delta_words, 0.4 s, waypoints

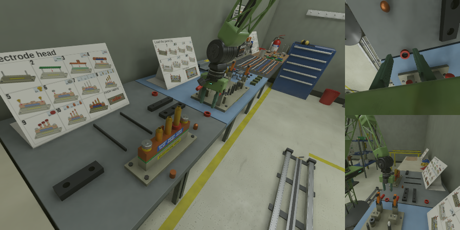R 208 368 677, 0 100 0, -79 0 62, 49. Base. Camera 446, 7 55 83, 99 -12 0

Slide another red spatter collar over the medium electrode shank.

R right 21 down 24 away 29 tipaway 0
